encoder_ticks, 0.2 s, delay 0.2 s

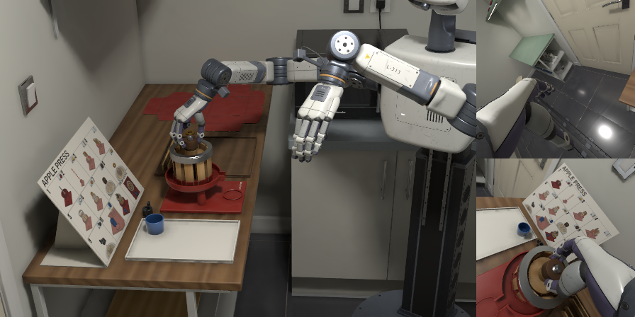R joints -41 70 55 106 62 -73 29, 420 -611 205, 1 2 -100, 87 -50 0, 36, tips 15 21 124, 23 72 125, 6 73 125, -10 43 56, -22 42 51. L joints 103 1 -69 68 59 -98 60, 621 -71 417, 0 0 -100, -100 0 0, 96, tips 15 12 123, 21 -106 124, 4 -106 125, -13 -107 122, -28 -104 102. Torso joints 719. Base. Camera 1753 583 1059, -71 -54 -46, -59 81 -4
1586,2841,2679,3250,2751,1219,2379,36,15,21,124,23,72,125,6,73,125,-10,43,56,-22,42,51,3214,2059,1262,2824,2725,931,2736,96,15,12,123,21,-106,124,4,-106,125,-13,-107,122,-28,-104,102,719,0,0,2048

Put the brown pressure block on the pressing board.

1585,2837,2670,3251,2745,1229,2381,22,16,34,122,23,66,124,6,67,124,-11,42,57,-22,42,51,3214,2059,1262,2825,2725,931,2736,96,15,12,123,21,-106,124,4,-106,125,-13,-107,122,-28,-104,102,719,0,0,2048
